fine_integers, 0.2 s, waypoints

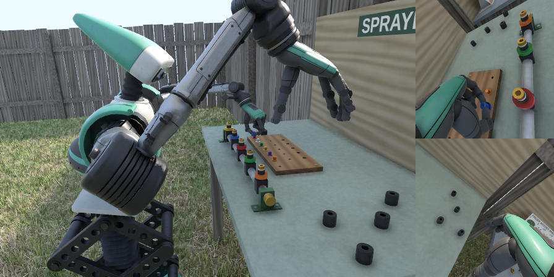R 452 -398 355, 1 0 -100, 100 0 1, 96, tips 15 -12 123, 21 106 124, 4 106 125, -13 107 122, -28 104 102. L 526 233 118, 1 0 -100, -62 79 0, 2, tips 18 -34 106, 18 -57 108, 7 -44 63, -10 -42 57, -22 -41 51. Base. Camera 217 -891 485, 9 95 -31, 99 -11 -5
45226,-39764,35524,22160,22183,38,9600,1495,-1207,12305,2111,10567,12423,395,10634,12532,-1255,10670,12162,-2815,10437,10222,52553,23256,11806,-10226,29617,-33,199,1810,-3363,10618,1839,-5704,10810,675,-4421,6280,-1008,-4187,5655,-2157,-4124,5130,0,0,0

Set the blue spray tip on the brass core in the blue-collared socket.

45245,-39763,35577,22152,22178,34,9600,1492,-1200,12307,2112,10562,12425,393,10631,12533,-1256,10666,12164,-2815,10434,10224,49894,27685,13091,-10227,29705,23,0,1829,-3826,10338,1967,-5007,10431,675,-4463,6257,-1016,-4194,5645,-2121,-4126,5120,6,9,-1
